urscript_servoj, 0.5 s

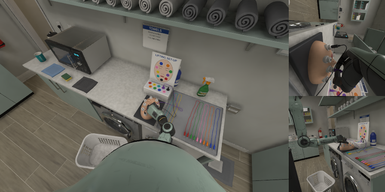R joints 19 -7 99 67 -49 -134, 615 -21 111, 85 -15 -51, 30 93 22, 0, tips 21 46 129, 25 69 132, 8 54 76, -14 51 67. Torso joints 839. Base. Camera 105 9 911, 60 7 -80, 11 -99 0
servoj([0.3326, -0.1216, 1.7204, 1.1726, -0.8531, -2.3310])
rq_move(255)
set_thumb([0.021, 0.046, 0.129])
set_index([0.025, 0.069, 0.132])
set_middle([0.008, 0.054, 0.076])
set_ring([-0.014, 0.051, 0.067])
set_torso([0.839])
set_base([0.000, 0.000, 0.0000])

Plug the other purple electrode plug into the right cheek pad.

servoj([0.3315, -0.1211, 1.7159, 1.1676, -0.8556, -2.3280])
set_thumb([0.026, 0.067, 0.116])
set_index([0.030, 0.046, 0.117])
set_base([0.000, 0.000, -0.0001])
